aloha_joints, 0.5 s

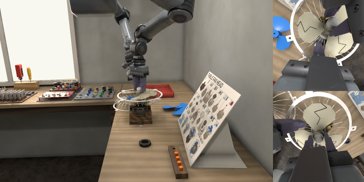R joints 66 -10 -116 97 -71 -26 164, 203 82 178, 0 0 -100, 57 -82 0, 41. L joints 53 60 -123 120 -8 -22 37, 215 157 144, 8 -49 -87, -99 -16 0, 0. Torso joints 595. Base. Camera -10 -1040 473, 17 95 -26, 98 -18 -4
[0.929, 1.045, -2.145, 2.091, -0.143, -0.380, 0.642, 0.00, 1.152, -0.183, -2.030, 1.695, -1.247, -0.449, 2.863, 0.44, 0.595, 0.000, 0.000, 0.000]

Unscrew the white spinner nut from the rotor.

[0.929, 1.045, -2.145, 2.091, -0.143, -0.379, 0.642, 0.01, 1.146, -0.183, -2.035, 1.687, -1.239, -0.452, 2.853, 0.01, 0.595, 0.000, 0.000, 0.000]
